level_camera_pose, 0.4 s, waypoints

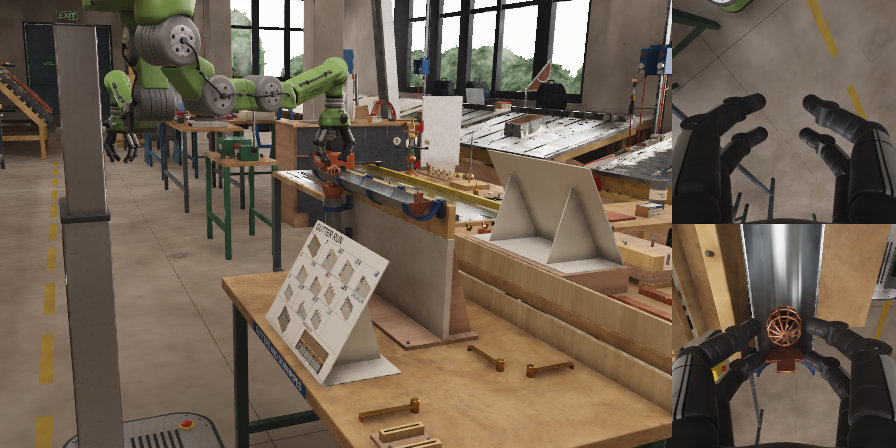R -2 247 1995, 1 100 -1, -92 0 -38, 39, tips 18 -28 146, 18 28 146, -18 28 147, -18 -28 147. L -740 295 2257, 0 100 0, -98 0 21, 33, tips 19 24 146, 18 -25 147, -18 -24 147, -18 24 147. Base. Camera 647, 0 22 97, 100 -2 0
R499562749501600499408500462039t500500500i500500500m500500500r500500500 L315574814500600500402500521033t500500500i500500500m500500500r500500500 B500500500

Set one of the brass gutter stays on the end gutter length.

R499559744500600499405500468036t500501500i500500501m500498500r500501500 Li500499500m500501499
